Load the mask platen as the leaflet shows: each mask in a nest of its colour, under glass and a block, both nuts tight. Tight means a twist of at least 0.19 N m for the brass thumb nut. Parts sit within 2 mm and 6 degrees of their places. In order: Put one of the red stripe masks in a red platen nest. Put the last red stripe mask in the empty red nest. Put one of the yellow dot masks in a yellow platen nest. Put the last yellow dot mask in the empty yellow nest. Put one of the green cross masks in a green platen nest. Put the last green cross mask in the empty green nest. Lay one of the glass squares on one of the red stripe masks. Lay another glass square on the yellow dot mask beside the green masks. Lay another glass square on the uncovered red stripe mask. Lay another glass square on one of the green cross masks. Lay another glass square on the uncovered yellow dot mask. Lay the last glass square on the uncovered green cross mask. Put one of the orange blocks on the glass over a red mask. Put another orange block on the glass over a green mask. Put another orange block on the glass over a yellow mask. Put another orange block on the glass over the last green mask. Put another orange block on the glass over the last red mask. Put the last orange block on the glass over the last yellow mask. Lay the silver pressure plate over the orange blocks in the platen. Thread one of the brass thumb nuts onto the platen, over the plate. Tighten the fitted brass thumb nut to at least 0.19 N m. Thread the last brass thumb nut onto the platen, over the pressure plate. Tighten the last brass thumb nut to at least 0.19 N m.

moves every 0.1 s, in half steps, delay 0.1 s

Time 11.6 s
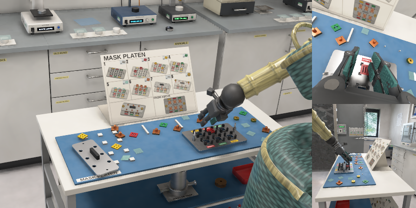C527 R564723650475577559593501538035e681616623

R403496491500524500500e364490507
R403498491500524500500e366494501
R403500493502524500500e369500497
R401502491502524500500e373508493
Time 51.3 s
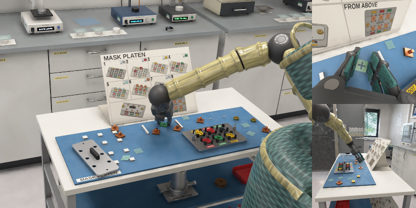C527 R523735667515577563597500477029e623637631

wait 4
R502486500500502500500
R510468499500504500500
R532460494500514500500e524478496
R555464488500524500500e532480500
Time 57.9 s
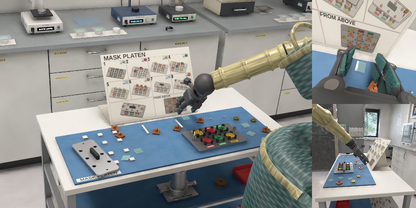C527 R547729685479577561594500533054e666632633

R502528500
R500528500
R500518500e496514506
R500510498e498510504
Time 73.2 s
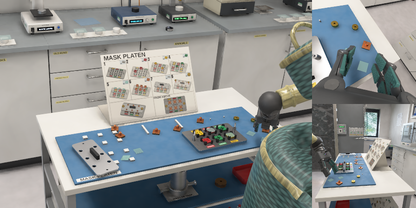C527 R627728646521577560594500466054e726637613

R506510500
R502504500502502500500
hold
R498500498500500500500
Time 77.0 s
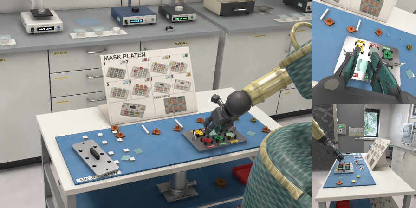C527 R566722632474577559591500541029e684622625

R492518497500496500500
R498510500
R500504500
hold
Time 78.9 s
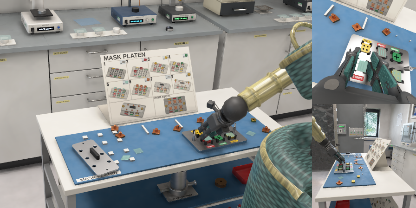C527 R564728631472577558590500543029e681625627

R500508500
R500506500
R500502498500500500510
R500500498500500500506
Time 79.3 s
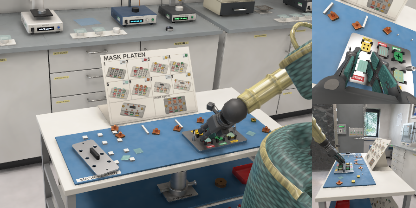C527 R564730631472577558590500543029e681626628

hold
hold
hold
hold
R500482500
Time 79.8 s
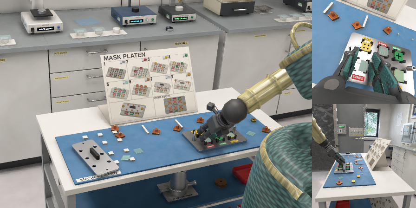C527 R564730631472577558590500543035e681626628

R496464498e509482489
R475450492e489474489
R449450487500500500519e459468491
R423464483e423468495
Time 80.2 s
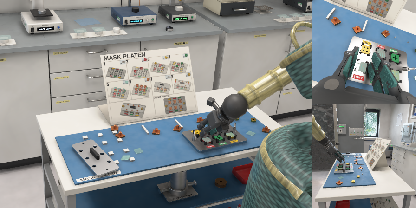C527 R562723630472577558590500543035e681622626

R404480478500498500500e400474501
R396494475e388484504
R398502477500498500500e388494502
R398508475e390502499
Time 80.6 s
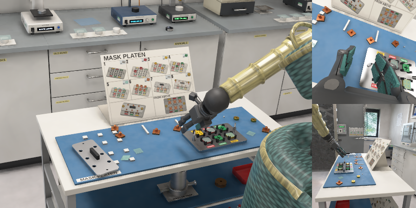C527 R543718626472577558590500544054e661616625

R398512475e394508499
R398516477500498502500e394512497
R402520479500496502500e399516493
R410522478e409520492
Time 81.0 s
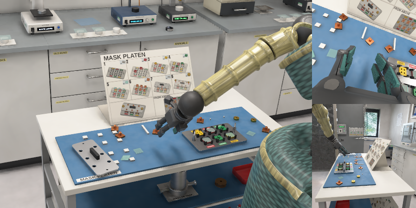C527 R521720620472577557590500545054e636617625

R420522479e417522492
R435520486e433520492
R447520490e447520494
R461520491500498500500e460518495
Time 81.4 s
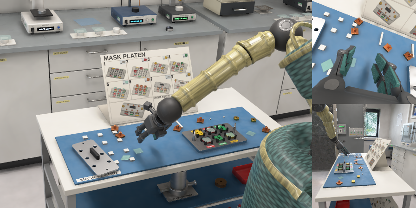C527 R503725616471577557589500546054e618622622

R471518492e470516498
R484512497
R494508498
hold
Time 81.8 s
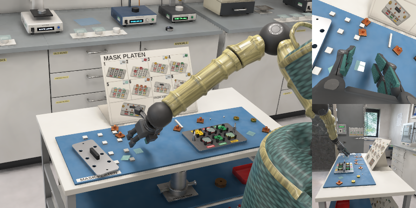C527 R497729614471577557589500546054e611625622

hold
hold
R500514500500500500482
R498526500
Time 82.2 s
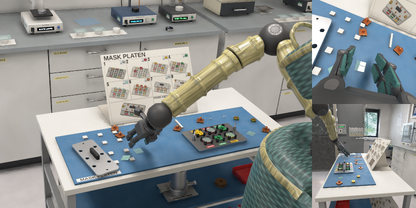C527 R497730614470577557589500546054e611625622

R498528500
R500520500e494514504
R502510500e496512504
R500506502
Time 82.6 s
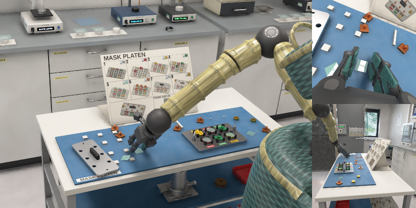C527 R496735614470577557589500546036e609628622

R500504500
R500504498
R500504500500500500484
hold
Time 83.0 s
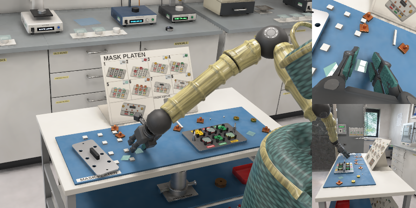C527 R497735615471577557589500546034e608628622

hold
hold
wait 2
R502488500
R510470501
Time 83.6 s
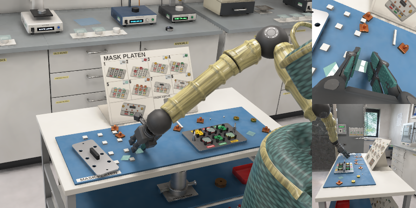C527 R497735615471577557589500546029e609628622

R537460510500502500500e546476505
R565462516e573476513
R588468524e591474514
R596468528e603472511
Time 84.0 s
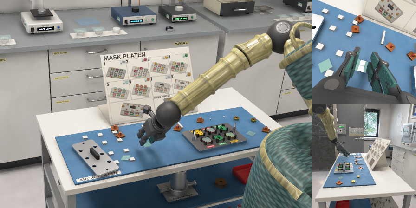C527 R507728617471577557589500546029e618624623

R600470525e607476509
R602474525e609480507
R602478527500502500500e611486505
R602482529e614492500
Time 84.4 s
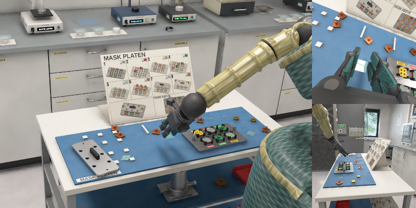C527 R528721623470576557589500546029e641618626

R604484527500502498500e616496496
R604486527500502498500e618502492
R604490527e619508488
R602496527e619514486
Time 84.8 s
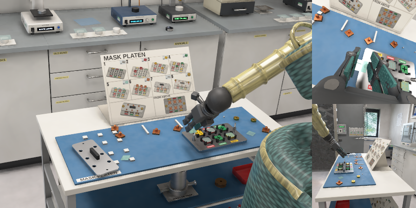C527 R551718630471577557589500545029e667618626

R594500526500502500500e609520485
R582508523e593524486
R565516518e573526489
R551522515e554526492
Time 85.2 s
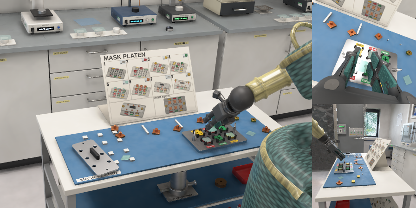C527 R570719635471576558590501544029e692622623

R535526510e528524498
R516526505e510520505
R506520502
R500512500
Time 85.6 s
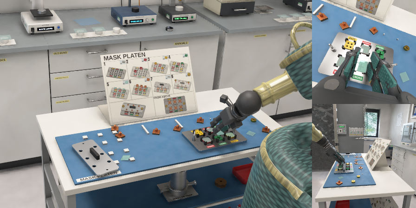C527 R577725637471577558590500544029e700627623

R500504498500502500500
hold
hold
hold
R500502500
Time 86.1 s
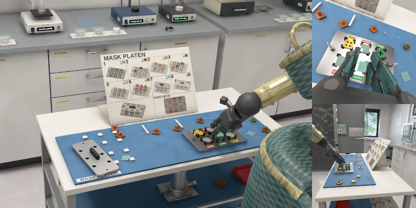C527 R577726637472577558590500543029e699628623

R498506498
R498510498
R498510500
R500510500
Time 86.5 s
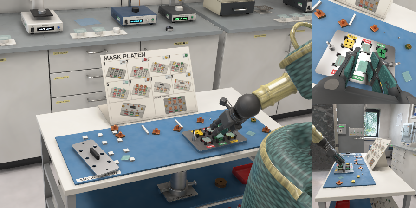C527 R577727637472577558590500543029e698629624

R500512498
R500510498
R500506500
R500502500500500500510
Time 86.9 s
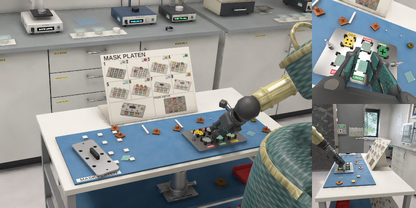C527 R577729637472577558590500543029e698629625

R500500500500500500506
hold
hold
hold
